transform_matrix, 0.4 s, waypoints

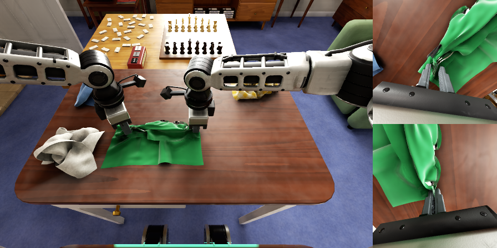R 417 -30 814, 0 0 -100, 100 0 0, 3. L 407 185 832, 0 -1 -100, -89 -46 0, 20. Base. Head 0 54. Camera 113 0 1260, 58 0 -81, 0 -100 0
right matrix: -0.002 1.000 -0.002 0.417 1.000 0.002 -0.003 -0.030 -0.003 -0.002 -1.000 0.814; gripper: 0.003
left matrix: 0.458 -0.889 -0.001 0.407 -0.889 -0.458 -0.007 0.185 0.006 0.004 -1.000 0.832; gripper: 0.020
base: 0.000 0.000 0.000
head: 0.000 0.950

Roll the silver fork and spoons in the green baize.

right matrix: -0.003 1.000 -0.007 0.417 1.000 0.003 -0.003 -0.030 -0.003 -0.007 -1.000 0.814; gripper: 0.000
left matrix: 0.457 -0.889 -0.001 0.407 -0.889 -0.457 -0.007 0.185 0.006 0.004 -1.000 0.832; gripper: 0.000
head: 0.002 0.952
